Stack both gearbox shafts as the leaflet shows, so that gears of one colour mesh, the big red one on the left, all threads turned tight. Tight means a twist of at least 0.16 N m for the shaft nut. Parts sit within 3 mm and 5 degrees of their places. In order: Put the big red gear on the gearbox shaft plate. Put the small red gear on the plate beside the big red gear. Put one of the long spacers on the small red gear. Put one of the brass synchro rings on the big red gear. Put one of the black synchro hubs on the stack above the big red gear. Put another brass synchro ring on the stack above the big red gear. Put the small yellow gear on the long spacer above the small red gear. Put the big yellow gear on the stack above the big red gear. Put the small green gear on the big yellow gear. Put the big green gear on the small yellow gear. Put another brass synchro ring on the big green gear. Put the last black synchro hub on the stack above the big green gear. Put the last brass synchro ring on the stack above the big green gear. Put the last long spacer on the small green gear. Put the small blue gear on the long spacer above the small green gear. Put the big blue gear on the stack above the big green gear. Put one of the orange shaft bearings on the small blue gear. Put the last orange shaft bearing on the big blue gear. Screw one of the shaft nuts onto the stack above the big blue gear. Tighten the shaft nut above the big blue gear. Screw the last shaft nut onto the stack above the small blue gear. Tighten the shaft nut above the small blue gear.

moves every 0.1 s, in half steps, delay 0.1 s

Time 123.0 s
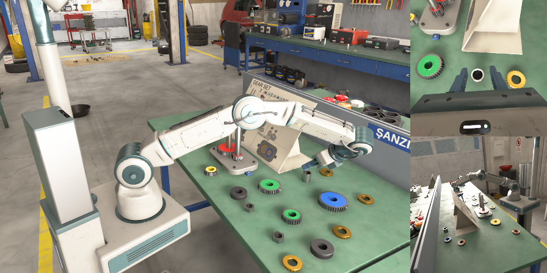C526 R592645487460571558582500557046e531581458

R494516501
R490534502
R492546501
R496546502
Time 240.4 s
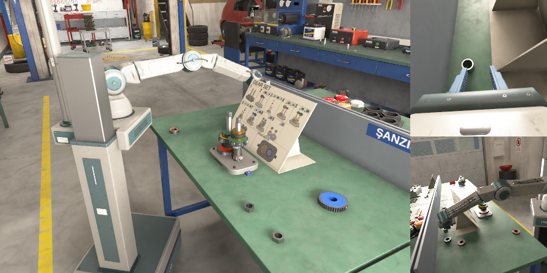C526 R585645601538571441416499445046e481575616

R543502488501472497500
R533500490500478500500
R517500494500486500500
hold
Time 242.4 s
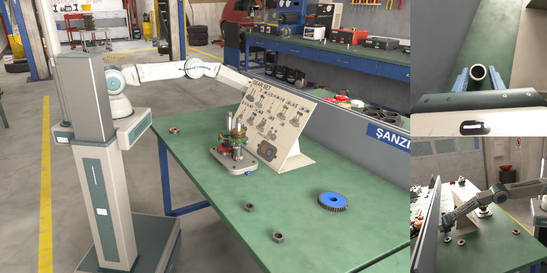C526 R593657598550571449429500430032e484583612

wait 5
R498498501
hold
hold
hold
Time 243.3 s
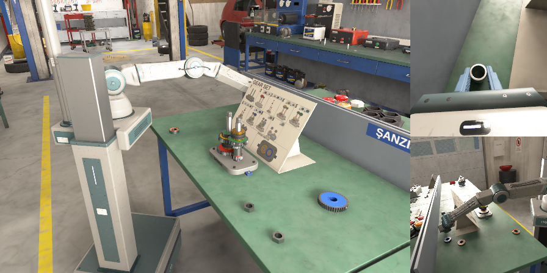C526 R593657599550571449429500430032e483583612

R489484514
R475466527
R460446542
R451438546
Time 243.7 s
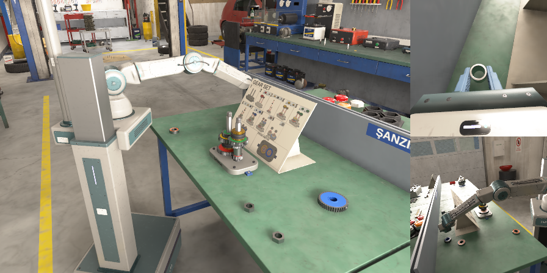C526 R588651603550571450429500430032e481573617

R446430555
R443426558
R441422559
R439420556
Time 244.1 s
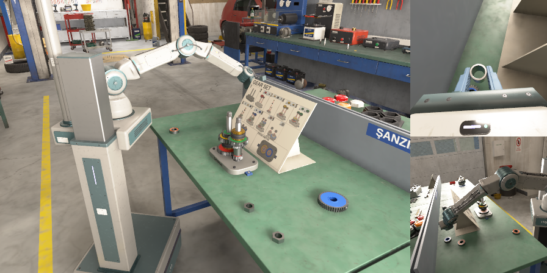C526 R577636615550571450429500430032e471555626

R439416549e443424530
R439414540e440424522
R438410528
R439408514
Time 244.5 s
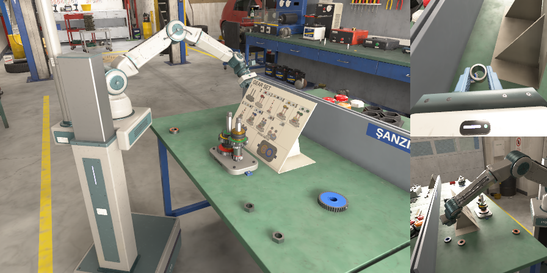C526 R564619623550571450429500430032e459539630

R441406496
R445406479
R450410457
R454416442
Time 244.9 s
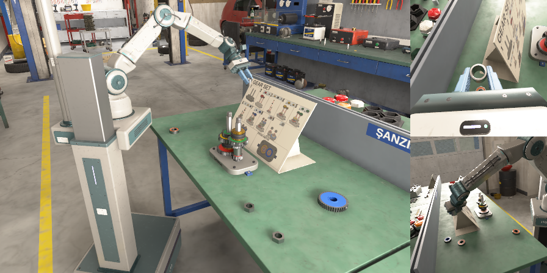C526 R552599620550571450429500430032e447522625

R462426425
R468434414
R473444405
R476450401
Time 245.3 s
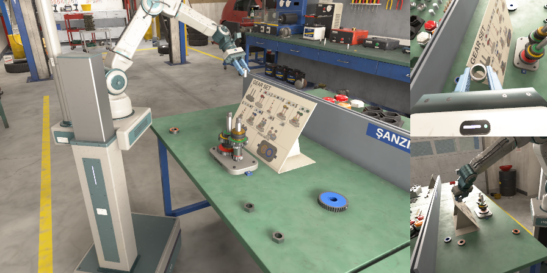C526 R545586603550571450429500430032e437509614

R480458397
R483466394
R485474393
R486478390
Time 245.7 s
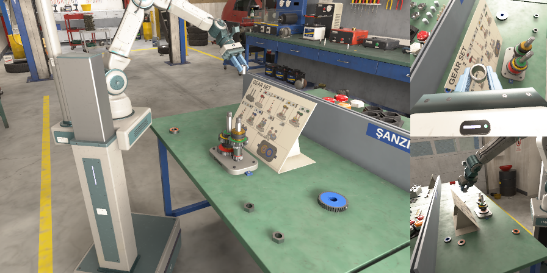C526 R541579581549571450429500430032e432503603

R487484388
R487490388
R485498388
R483504389
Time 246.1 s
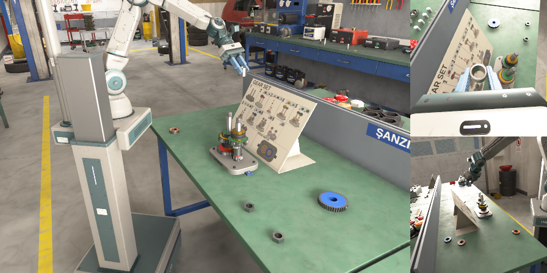C526 R538577558549571450429500430032e429500594

R482516392
R479528395
R472544407
R462560425
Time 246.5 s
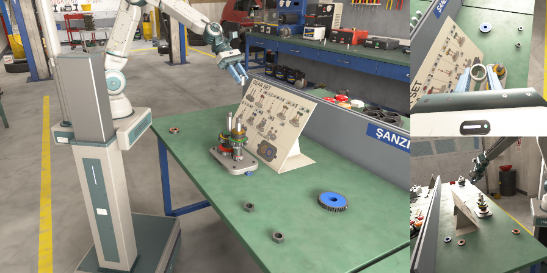C526 R534582536549571450429500430032e431499588

R455576459
R453582488
R461566511
R473542519
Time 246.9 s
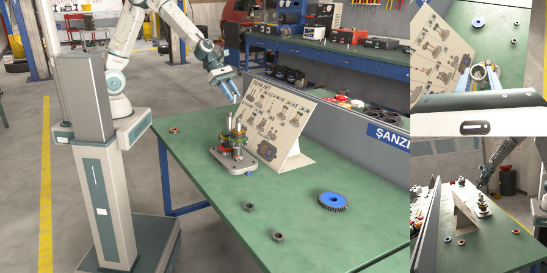C526 R525597531550571450429500430032e435502595

R486520513
hold
hold
hold
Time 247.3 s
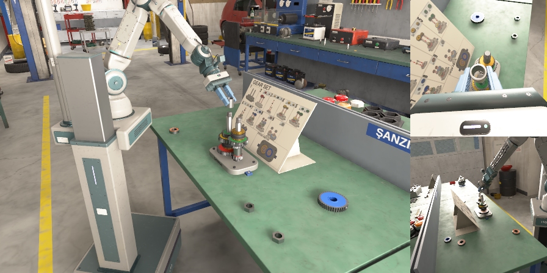C526 R524600533549571449429500430032e436503598

R497510499
R497522497
R498530496
R499532498
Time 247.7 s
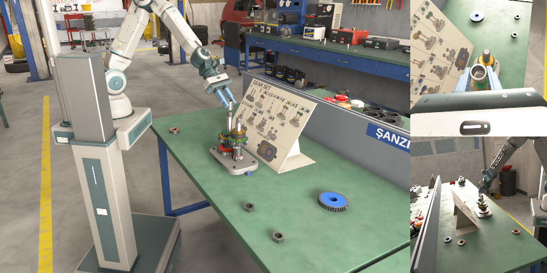C526 R523604532549571449429500430032e440506602

R498534501
R498534501
R500536500
R500542500
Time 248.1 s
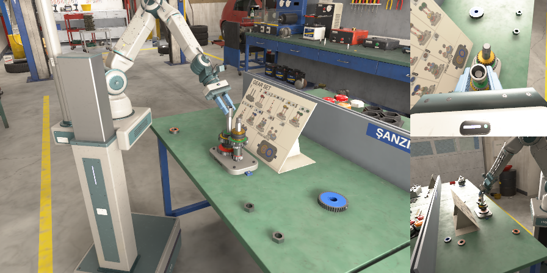C526 R523611532550570449429500430032e446513610

R498556501
R498564501
R497558499e543558531
R497544499e530540517
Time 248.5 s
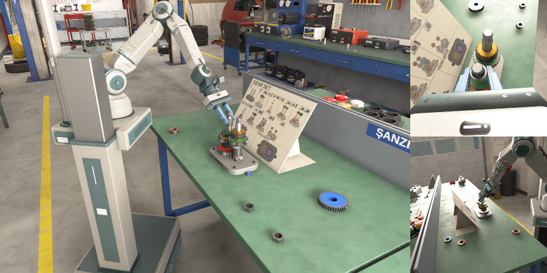C526 R523623532550570449429500430032e456526618

R497526499e517524510
R498518501e510518509
Re506510504
R497502499
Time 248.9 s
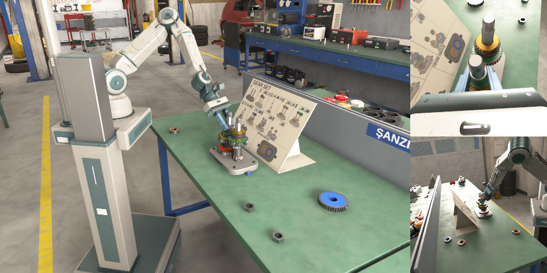C526 R523627532550570449429500430032e459530620

hold
hold
R497500499500500500510
R497498499500500500509
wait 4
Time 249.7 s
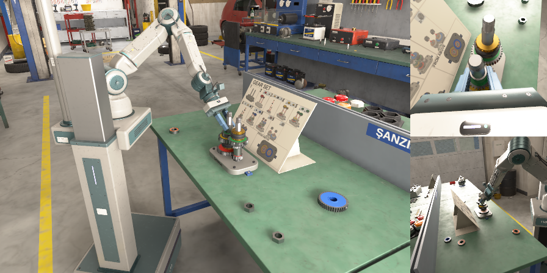C526 R523627532550571449429500430040e459530620

hold
R501500502
hold
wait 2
R491484509
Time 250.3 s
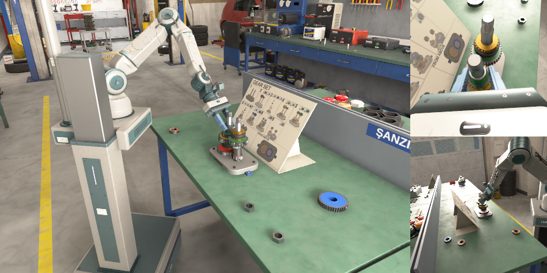C526 R523627532550570449429500430041e459530620

R480466520
R468444536
R461432550
R466432570
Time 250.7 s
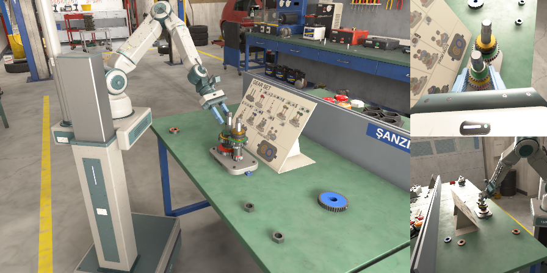C526 R517617539550571449429500430041e446519621

R475442586
R489460599
R503478606
R518496608
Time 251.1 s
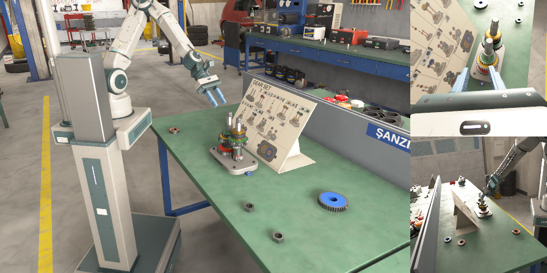C526 R514608559550571450429500430041e428509623

R527510609
R534520605
R539526601
R545532596
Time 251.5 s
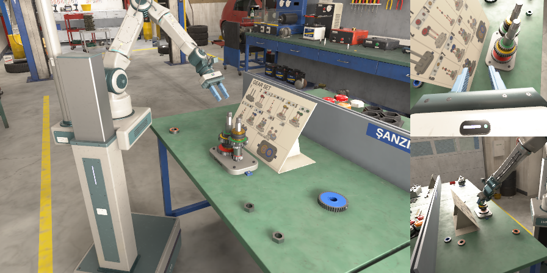C526 R521611581550570449429500430041e427513630

R548536592500500500524
R552540591
R554542587
R559546583
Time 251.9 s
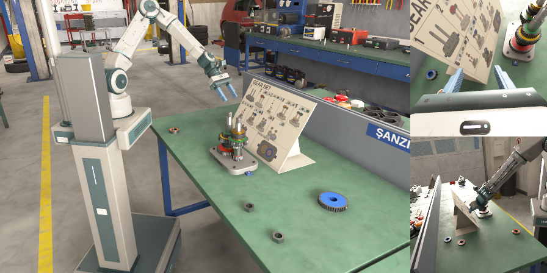C526 R531619599549570449428499430065e435522636

R562548580
R567550575e550568524
R569550572e553572520
R574554563e559576513
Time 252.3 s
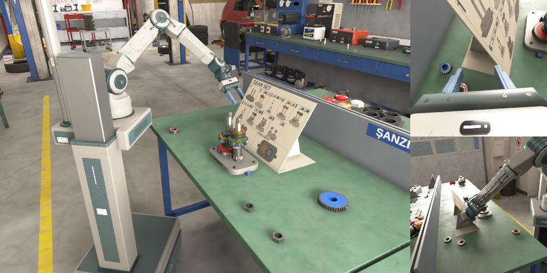C526 R545629615549570449428499430065e445536641

R579554554e562580505
R585556543e566590497
R590554534e570594484
R591550516e568592472
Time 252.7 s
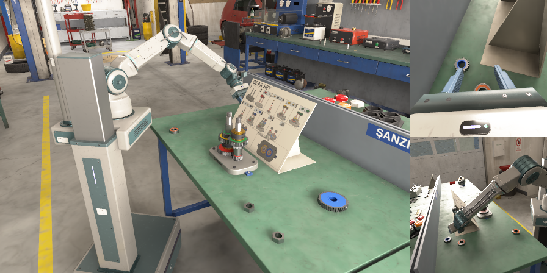C526 R562641625549570449428499430065e459554641

R588542500e564588462
R570530486e554572463
R549518482e534546469
R524506489502498499500e519522485
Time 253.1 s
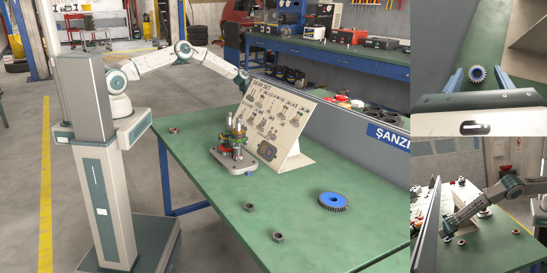C526 R577648624549571449428499430065e470569634

hold
hold
R500498500
R500502500
